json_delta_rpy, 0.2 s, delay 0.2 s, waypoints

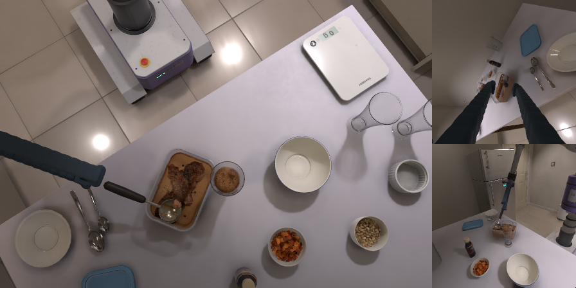R 721 -370 168, 70 51 -50, -29 -45 -85, 69. Camera 945 -157 985, -15 9 -98, 55 84 0

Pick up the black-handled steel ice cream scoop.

{"arm": {"position": {"x": 4.2, "y": -1.7, "z": -16.9}, "rotation": {"roll": 9.0, "pitch": -0.5, "yaw": -11.1}}}
